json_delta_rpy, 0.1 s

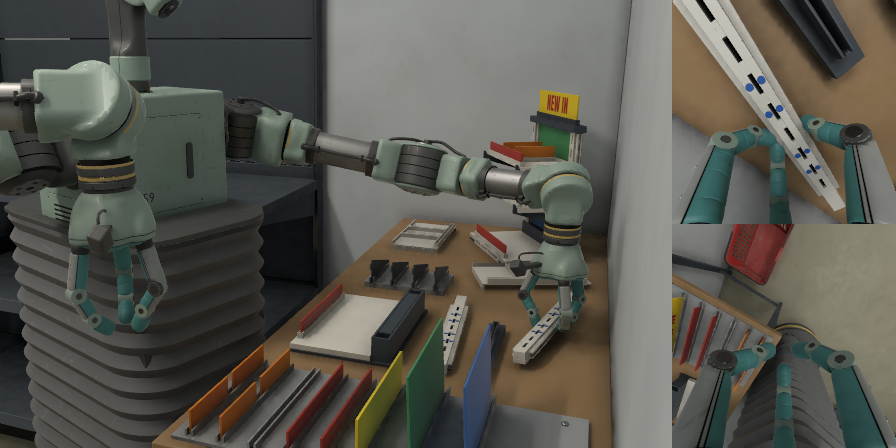R 405 -287 958, 4 1 -100, -94 -35 -4, 22, tips 0 -20 146, 16 9 147, -16 9 147. L 633 407 787, 0 0 -100, -100 -10 0, 23, tips 0 29 147, 7 -14 140, -6 -13 140. Base. Camera 1058 -693 1260, -62 74 -25, 77 64 0

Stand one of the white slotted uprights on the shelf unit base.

{"right": {"position": {"x": -0.4, "y": 0.0, "z": 0.2}}, "left": {"position": {"x": -0.1, "y": 0.0, "z": 15.3}, "grip": 0.06}}
